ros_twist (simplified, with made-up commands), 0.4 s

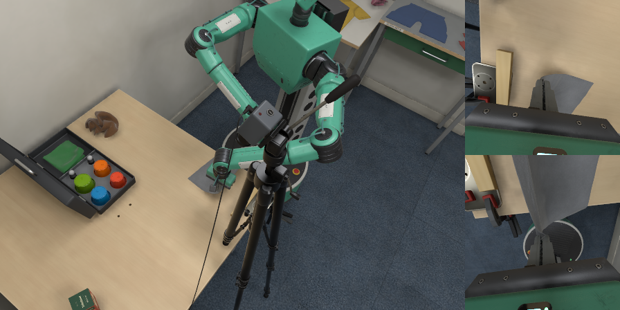R 393 191 128, 0 0 -100, 39 -92 0, 2. L 624 295 127, 0 -1 -100, 40 -92 1, 2. Base. Camera 1129 855 1418, -41 -42 -81, -81 58 11

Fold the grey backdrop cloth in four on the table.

right_twist: {linear: {x: -0.010, y: 0.043, z: -0.037}, angular: {x: 0.00, y: 0.01, z: -0.39}}
right_gripper: {position: 0.000}
left_twist: {linear: {x: 0.020, y: -0.051, z: -0.037}, angular: {x: 0.02, y: 0.01, z: -0.41}}
left_gripper: {position: 0.000}
cmd_vel: {linear: {x: 0.000, y: 0.000}, angular: {z: 0.000}}
